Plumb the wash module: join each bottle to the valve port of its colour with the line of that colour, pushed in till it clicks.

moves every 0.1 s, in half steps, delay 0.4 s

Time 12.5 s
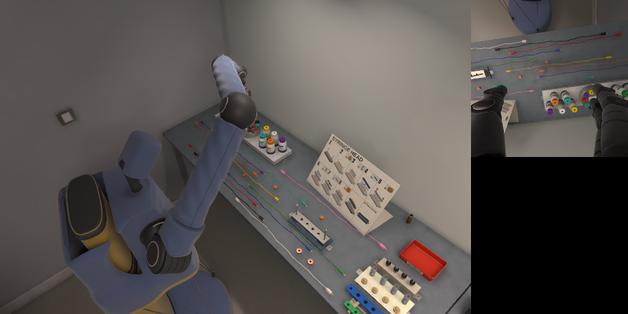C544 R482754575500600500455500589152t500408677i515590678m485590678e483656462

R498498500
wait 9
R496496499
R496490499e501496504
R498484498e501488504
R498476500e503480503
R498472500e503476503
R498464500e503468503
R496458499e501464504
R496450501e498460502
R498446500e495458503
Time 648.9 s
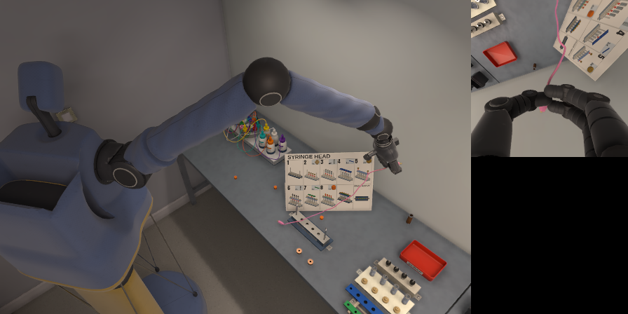C544 R628750481537591519473491596000t500493660i515500658m485507662e505608431

hold
hold
R476488493504496507500
R453480490505492515500
R430472487509486523500
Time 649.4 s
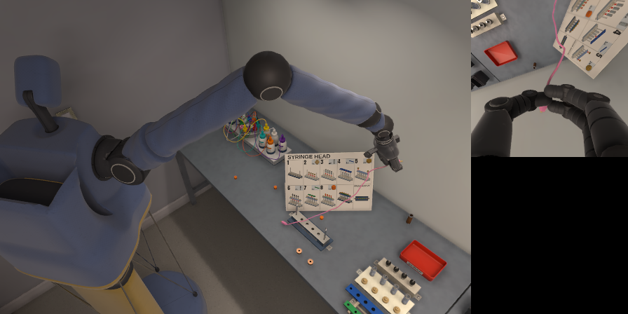C544 R628748481537591519473491596000t500493660i515501658m485507662e505607431

R413468486510482528500e490494461
R405466486513480532500e489494459
R401468487513480532500e490500455
R399468489515480530500e489504449
R397470489515478530500
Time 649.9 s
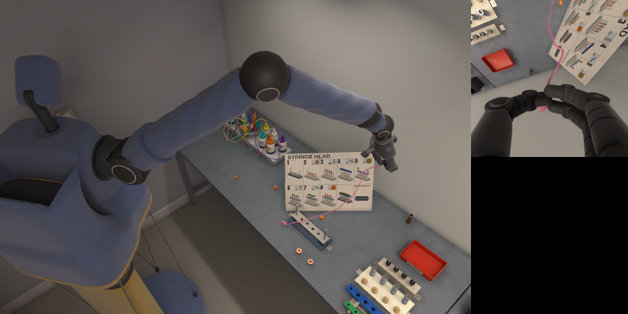C544 R617745479524593526468483593000t500493660i515501658m485507662e500603423

R396470490517478529500
R392470493518478529500
R388472493520478526500
R387474498520478524500e490516443
R384476503521478522500e489520441
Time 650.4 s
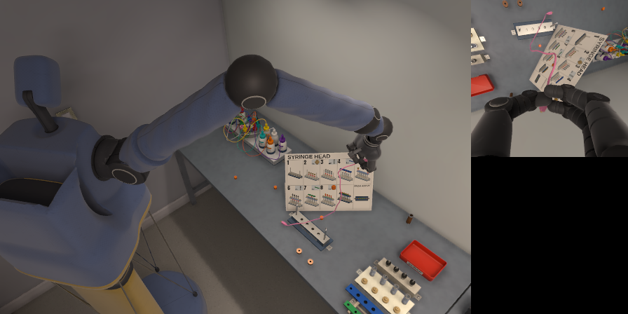C544 R587736476491591540458460581000t500493660i515500658m485507662e493599408

R382476505523480522500e488526435
R383478509525482519500e489534429
R383480515526482517500e490540424
R386484521530484516500e494550424
R383486527532486516500
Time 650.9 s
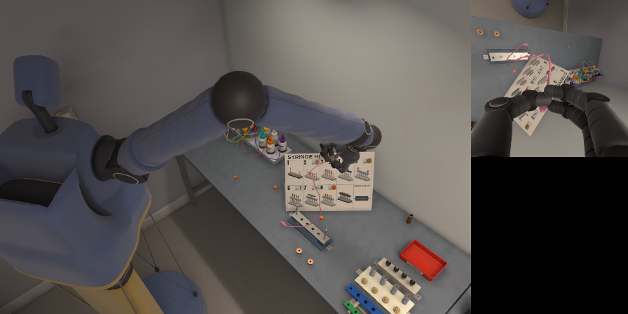C544 R559730476467580551455439566000t500493660i515500658m485507662e486599391

R387490535532488514500
R388494541533490511500
R392498548535492511500
R396502557533494509500e519580453
R398506567532496507500e527574472
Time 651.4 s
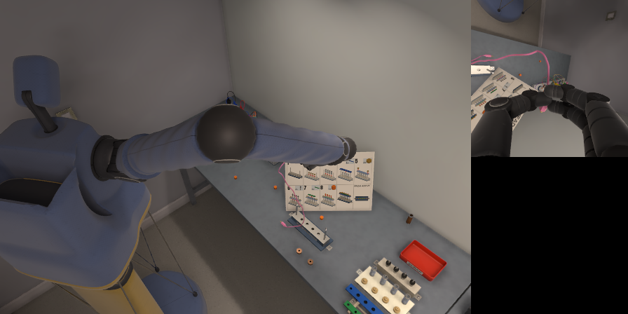C544 R525726483449557565457418538000t500493660i515500658m485507662e480609370

R401510574529496504500e534572487
R407514579527496500500e544566503
R410520585524498497500
R415524590517498494500
R418528595512498491500
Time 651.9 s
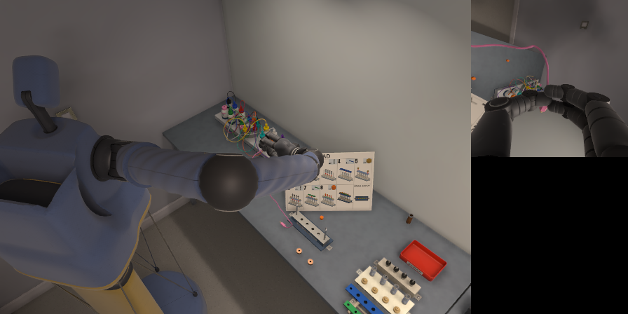C544 R500726497443534575462408512000t500493660i515500658m485507662e484627359

R425532600507498486500
R432534601502496483500
R436538600498496480500
R438540599493494477500
R441542599491494475500
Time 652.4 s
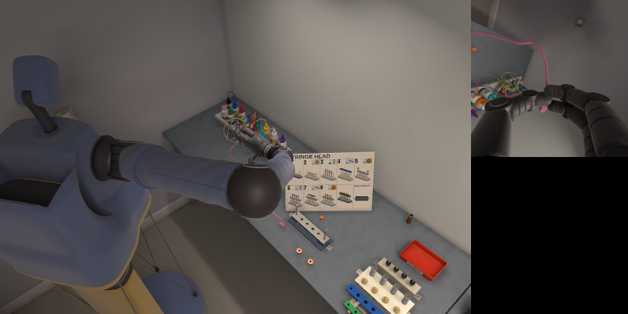C544 R478732520442524578457410496000t500493660i515500658m485507662e499640370

R446544600488492474500
R450544593486492474500
R453542588486492474500
R458538579487492476500
R462536570487492478500
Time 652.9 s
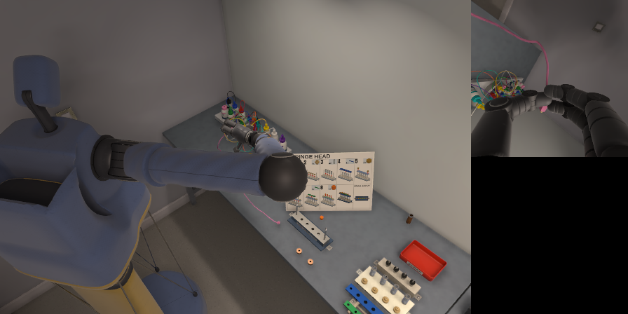C544 R461744547443538573441419496000t500493660i515500658m485507662e515655391

R463536565489492480500
R464536563489492480500
R466536562488492480500
R464536561488492480500
R464540563489492480500
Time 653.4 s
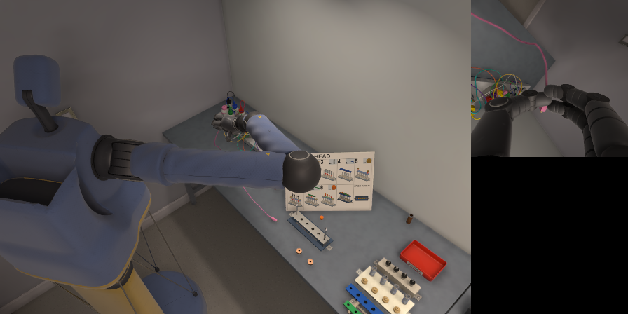C544 R450757569447557562426433498000t500493660i515500658m485507662e527682417

R464542563489490480500
R463544563488488480500
R461548566487488478500
R457552569487488476500
R456558571487486476500
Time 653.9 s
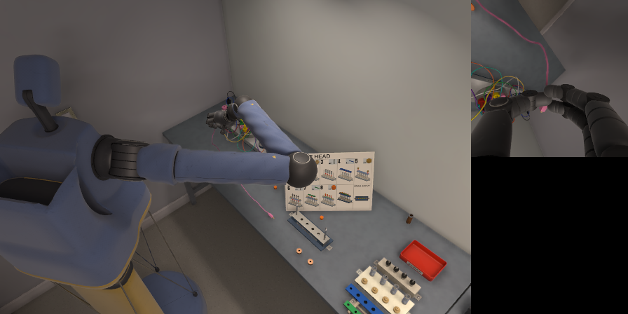C544 R442769587453571552416446497000t500493660i515500658m485507662e528710448

R456560573487486476500
R455566575487484476500
R453570578486482474500
R451572578486482474500e428518640
R449574578488480474500e421512636
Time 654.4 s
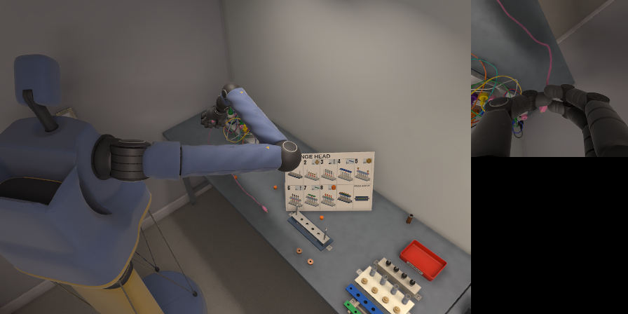C544 R432784605462585537408463491000t500493659i515500658m485507662e518727486

R455574575489480476500
R456574571489482478500
R453576567489482478500e416474614
R453578567489480478500e414434623
R457578567491478477500e405422621
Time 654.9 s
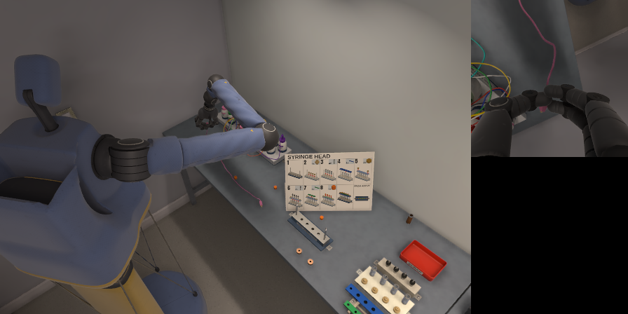C544 R420804626476595521405481477000t500493659i515500657m485507662e497732523

R460580562491478479500e397436608
R468576552492482483500e394472588
R479568535494486489500e411506560
R486556519496490493500
R492542510497492495500
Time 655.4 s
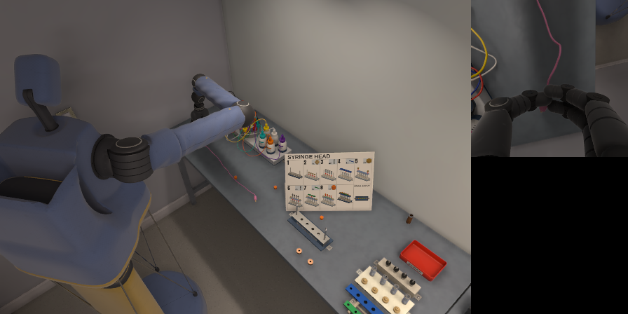C544 R407829646494600505410497457000t500493659i515500657m485507662e471719555

R495526503
R494510501
hold
hold
hold
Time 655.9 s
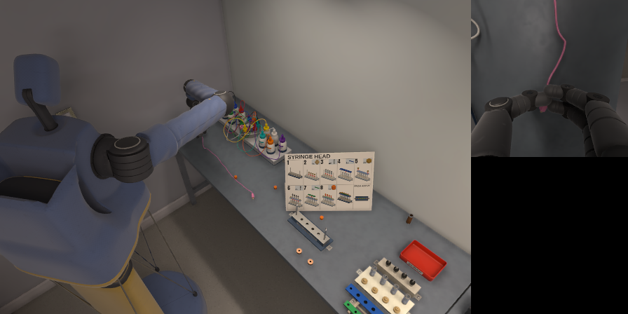C544 R404842652500600500414500449000t500493659i515500657m485507662e456721564

hold
hold
R499500496
hold
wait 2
R498498498
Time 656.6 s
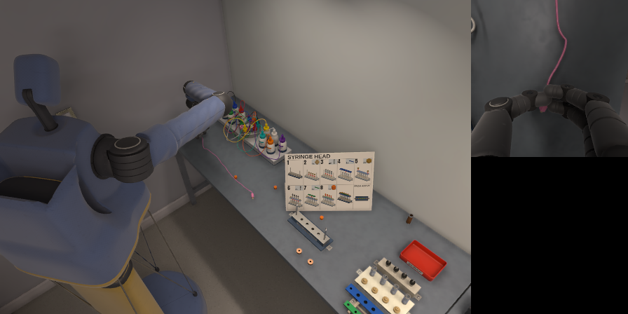C544 R404843653500600500414500449000t500493659i515500657m485507662e456721564

R498502498
R498508498
R498510498
R498508498
R500504498
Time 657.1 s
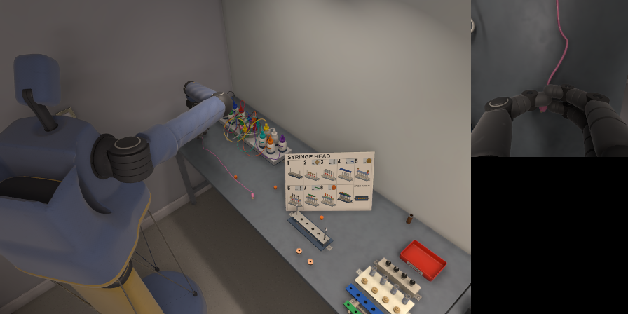C544 R404844652500600500414500449000t500493659i515500657m485507662e456722564

R500502498
R500502498
R498502498
R498502498
R498496498
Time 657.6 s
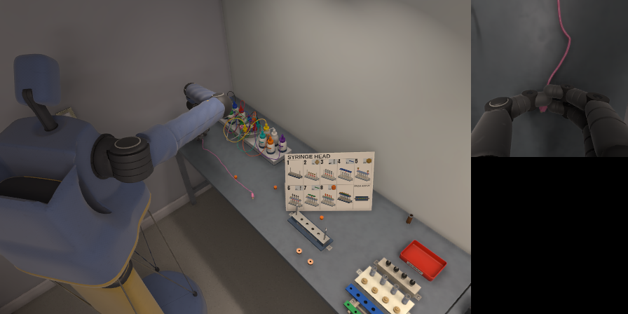C544 R404847652500600500414500449000t500493659i515500657m485507662e455723564

R498496498
hold
hold
hold
hold
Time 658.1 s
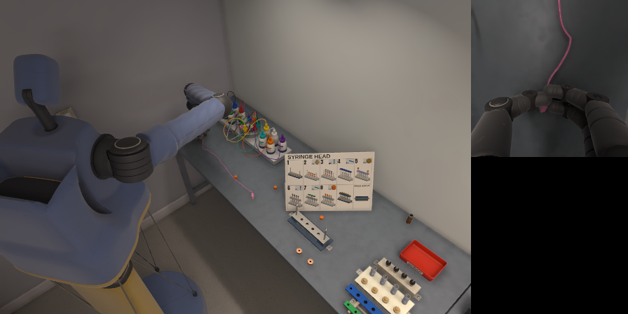C544 R404847652500600500414500449000t500493659i515500657m485507662e455723564

Rt500520484i500487492m500480486
Rt500510490i500497497m500490491
Rt500494497i500513501m500506496
Rt500484499i500517502m500515498
Rt500483500i500521503m500513498
Rt500488501i500515502
Rt500496500i500508501m500504500
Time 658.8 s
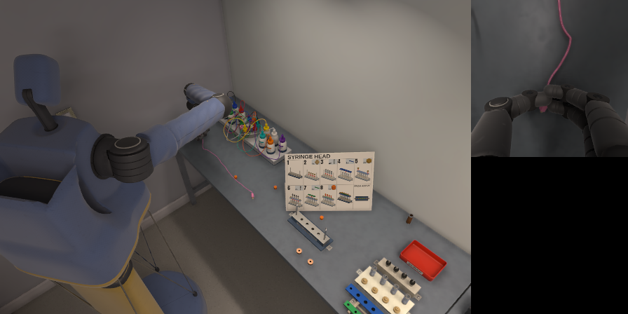C544 R404847652500600500414500449000t500489657i515505657m485512660e455723564

Rt500500501i500502501
hold
R498496498m500499500
hold
hold
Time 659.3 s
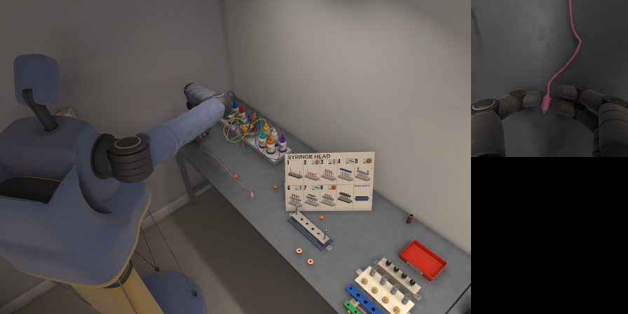C544 R404847652500600500414500449025t500475658i515523660m485523660e455723564

R498496498
R498494498
R498492498
R498486498
R498480498
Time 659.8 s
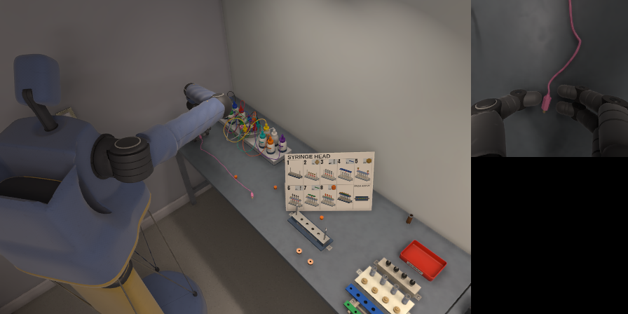C544 R404847652500600500414500449024t500476659i515522660m485522660e455723564

R498472498
R498466498
R498464498
R497470497e498476509
R497482497
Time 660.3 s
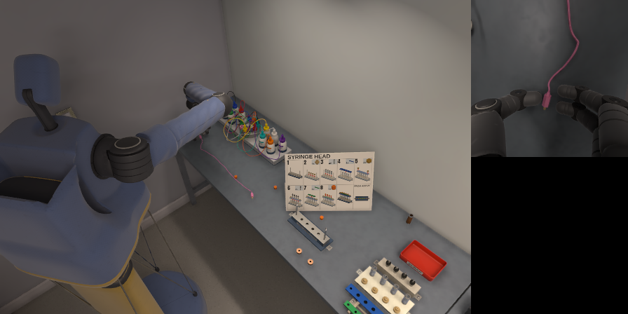C544 R404842652500600500414500449024t500476659i515522660m485522660e456721564

hold
hold
hold
R498496498
R498484498e491490504
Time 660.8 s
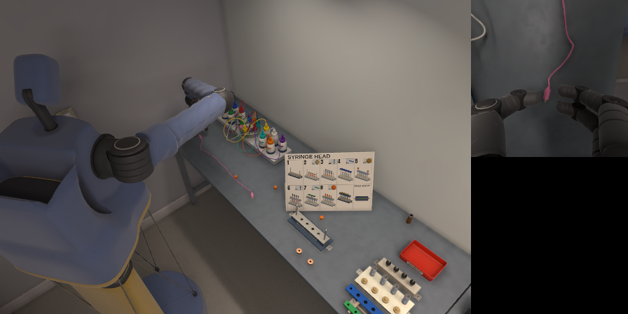C544 R404837652500600500414500449024t500476659i515522660m485522660e457717565

R498468498e493474504
R498454498e493462504
R497448497e495458503
R498442498e495454503
R498446498e495456503
R498456498e493462504
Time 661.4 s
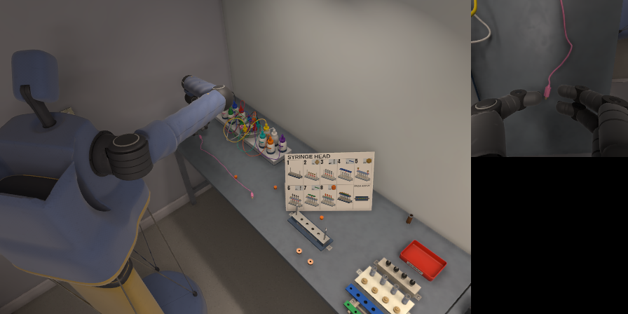C544 R404832652500600500414500449024t500476659i515522660m485522660e457711565

R498464498e491466504
R498474498e488476503
Re492488502
hold
hold
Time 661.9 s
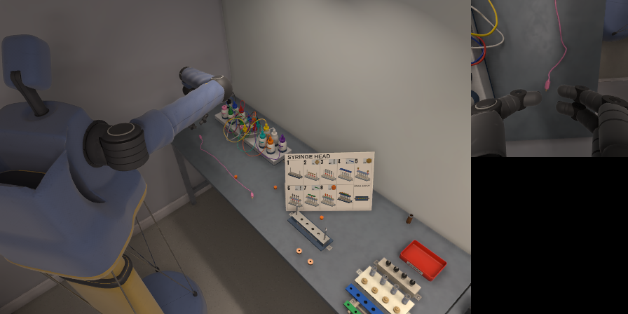C544 R404819652500600500414500449024t500476659i515522660m485522660e457699565

hold
hold
R508482490502506498500t500496500i500504500m500504501
R522466481503516493500e525474491
R536450470506526490500e537450490
